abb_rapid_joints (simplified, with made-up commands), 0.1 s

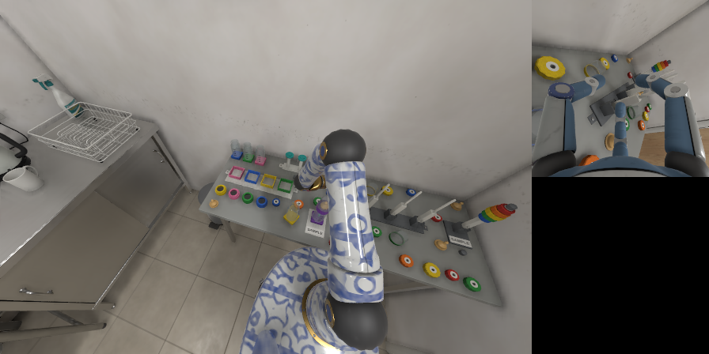R joints -20 54 4 110 87 -79 50, 560 -56 949, 45 -87 -22, -78 -50 39, 50, tips 0 -33 147, 29 17 147, -29 17 147. Torso joints 578. Base. Camera 10 174 1593, 56 19 -80, 32 -95 0
MoveAbsJ [-19.6,54.3,3.7,109.7,87.3,-79.2,50.1], v10, fine, tool0;
g_MoveTo 50.4;
Set_thumb [0.0,-33.0,146.9];
Set_index [28.5,16.7,147.0];
Set_middle [-29.0,16.8,146.7];
Set_torso [577.6];
Set_base [0.0,0.0,0.0];

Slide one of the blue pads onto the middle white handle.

MoveAbsJ [-19.0,50.7,3.8,113.5,81.9,-74.3,44.7], v200, fine, tool0;
Set_thumb [0.0,-33.1,146.9];
Set_index [28.8,17.0,147.1];
Set_middle [-28.7,16.7,147.0];
Set_base [0.0,-0.1,0.0];
